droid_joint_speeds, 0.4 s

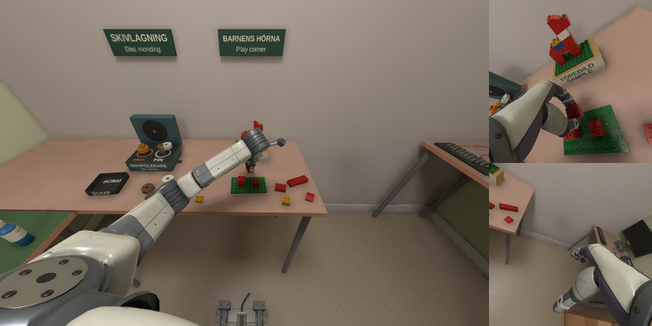R joints 86 90 -46 125 -89 92 -144, 401 -380 323, 0 0 -100, 100 0 0, 96, tips 15 -12 123, 21 106 124, 4 106 125, -13 107 122, -28 104 102. L joints 53 27 -44 92 17 -104 69, 643 230 83, 0 0 -100, -78 -63 0, 25, tips 15 -27 124, 23 -67 125, 8 -66 125, -10 -42 56, -22 -42 51. Torso joints 612. Base. Head 23 39. Camera 129 34 555, 71 31 -63, 40 -92 0

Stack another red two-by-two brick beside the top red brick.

[0.00, 0.00, 0.00, 0.00, 0.00, 0.00, 0.00, 0.00, 0.000, 0.000, 0.000, 0.000, 0.000, 0.000, 0.000, 0.000, 0.000, 0.000, 0.000, 0.000, 0.000, 0.000, 0.000, -0.15, 0.05, -0.06, 0.20, 0.08, 0.27, -0.23, 0.89, 0.000, 0.000, 0.000, 0.000, 0.000, 0.000, 0.000, 0.000, 0.000, 0.000, 0.000, 0.000, 0.000, 0.000, 0.000, 0.000, 0.000, 0.000, 0.000, 0.00, 0.00]
